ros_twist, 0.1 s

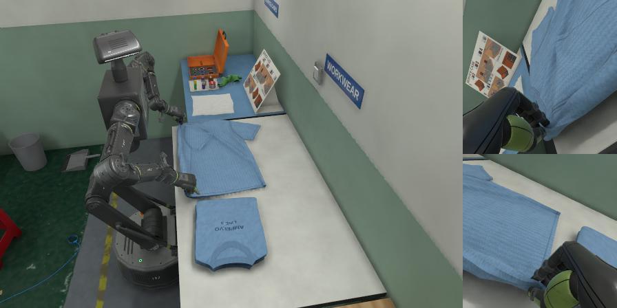R 254 -271 67, 0 29 -96, 100 5 2, 0, tips 17 31 123, 21 47 124, 3 44 124, -12 47 121, -28 88 110. L 240 346 46, 8 39 -92, -100 1 -9, 0, tips 11 -43 123, 23 -53 126, 5 -49 126, -12 -47 122, -28 -49 110. Base. Camera 289 -1471 1173, 11 78 -61, 99 -16 -2

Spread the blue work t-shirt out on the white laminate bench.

right_twist: {linear: {x: 0.002, y: 0.002, z: -0.039}, angular: {x: -0.03, y: 0.10, z: 0.00}}
right_gripper: {position: 0.000}
right_thumb: {thumb_x: 0.000, thumb_y: 0.000, thumb_z: 0.000}
right_index: {index_x: 0.000, index_y: 0.000, index_z: 0.000}
right_middle: {middle_x: 0.000, middle_y: 0.000, middle_z: 0.000}
right_ring: {ring_x: 0.000, ring_y: 0.000, ring_z: 0.000}
right_little: {little_x: 0.000, little_y: 0.000, little_z: 0.000}
left_twist: {linear: {x: -0.036, y: 0.002, z: -0.028}, angular: {x: -0.08, y: -0.16, z: 0.00}}
left_gripper: {position: 0.000}
left_thumb: {thumb_x: 0.000, thumb_y: 0.000, thumb_z: 0.000}
left_index: {index_x: 0.000, index_y: 0.000, index_z: 0.000}
left_middle: {middle_x: 0.000, middle_y: 0.000, middle_z: 0.000}
left_ring: {ring_x: 0.000, ring_y: 0.000, ring_z: 0.000}
left_little: {little_x: 0.000, little_y: 0.000, little_z: 0.000}
cmd_vel: {linear: {x: 0.000, y: 0.000}, angular: {z: 0.00}}
